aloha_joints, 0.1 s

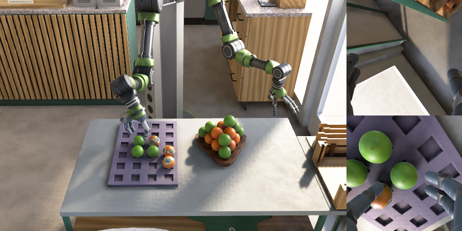R joints 49 25 95 36 -97 128, 482 -588 837, 0 0 -100, -97 -26 0, 61, tips 0 -40 146, 12 38 147, -12 39 147. L joints 0 25 72 0 -102 0, 687 221 704, 57 0 -82, -82 0 -57, 126, tips 0 75 145, 12 -74 147, -12 -74 147. Torso joints 510. Camera 1500 -1181 1781, -64 50 -59, 62 79 -1
[0.000, 0.433, 1.253, -0.003, -1.778, -0.001, 1.00, 0.000, 0.075, 0.145, 0.012, -0.074, 0.147, -0.012, -0.074, 0.147, 0.858, 0.431, 1.654, 0.620, -1.702, 2.229, 0.48, 0.000, -0.040, 0.146, 0.012, 0.038, 0.147, -0.012, 0.039, 0.147, 0.510]

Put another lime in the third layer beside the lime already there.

[0.000, 0.433, 1.253, -0.003, -1.778, -0.001, 1.00, 0.000, 0.075, 0.145, 0.012, -0.074, 0.147, -0.012, -0.074, 0.147, 0.857, 0.402, 1.606, 0.614, -1.638, 2.184, 0.48, 0.000, -0.040, 0.146, 0.012, 0.039, 0.147, -0.012, 0.038, 0.147, 0.510]
